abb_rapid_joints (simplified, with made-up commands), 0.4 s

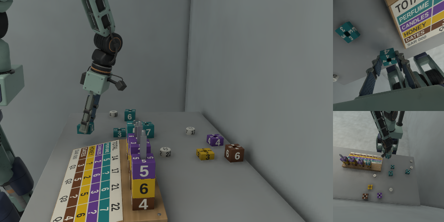R joints 43 44 43 131 -42 38 53, 309 0 871, -25 9 -96, -32 -95 0, 43. Torso joints 416. Base. Camera 308 -993 1197, 25 93 -27, 97 -25 4
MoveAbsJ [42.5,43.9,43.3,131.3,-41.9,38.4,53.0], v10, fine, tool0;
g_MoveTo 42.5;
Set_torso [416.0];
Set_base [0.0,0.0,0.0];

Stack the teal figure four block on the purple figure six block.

MoveAbsJ [55.7,41.5,48.9,121.9,-37.1,52.6,33.1], v300, fine, tool0;
g_MoveTo 31.7;
Set_base [0.0,-0.1,0.0];
